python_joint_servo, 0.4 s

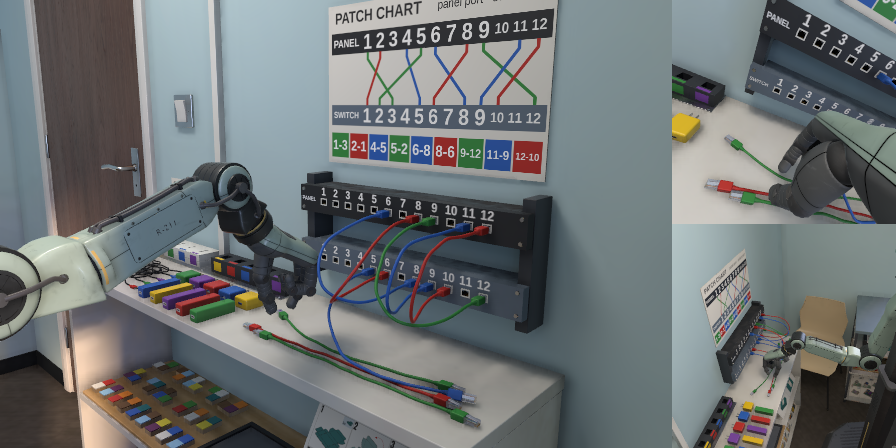R joints -78 8 101 -3 -70 22, 176 558 73, -15 10 -98, 50 87 1, 8, tips 19 37 149, 21 76 150, 8 52 89, -14 49 79. Torso joints 704. Base. Camera 698 -254 411, -45 87 -20, 89 45 0
arm.servo_j([-1.365, 0.133, 1.760, -0.053, -1.213, 0.379])
arm.gripper.move(0.008)
arm.move_thumb(0.019, 0.037, 0.149)
arm.move_index(0.021, 0.076, 0.150)
arm.move_middle(0.008, 0.052, 0.089)
arm.move_ring(-0.014, 0.049, 0.079)
torso.move(0.704)
base.move(0.000, 0.000, 0.000)

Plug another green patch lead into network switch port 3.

arm.servo_j([-1.315, 0.129, 1.718, 0.108, -1.198, 0.057])
